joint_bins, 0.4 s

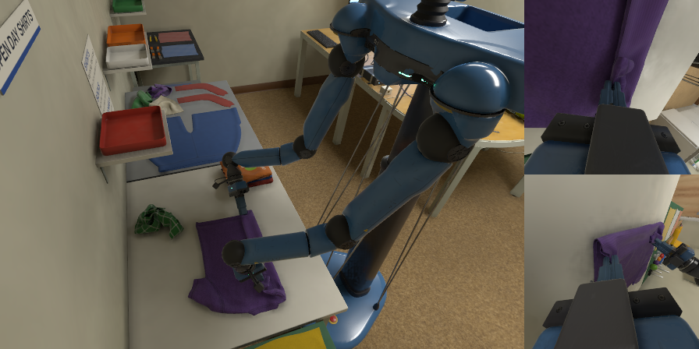R joints 24 8 70 45 -100 141, 434 -201 34, -1 77 -64, -25 62 74, 3. L joints -12 21 63 8 -105 -77, 462 100 33, -38 -6 -92, -93 1 38, 4. Torso joints 751. Base. Camera 650 606 1023, -25 -69 -68, -95 32 3

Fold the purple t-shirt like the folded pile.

128 129 123 129 131 143 0 128 131 121 128 132 127 8 128 128 128 128
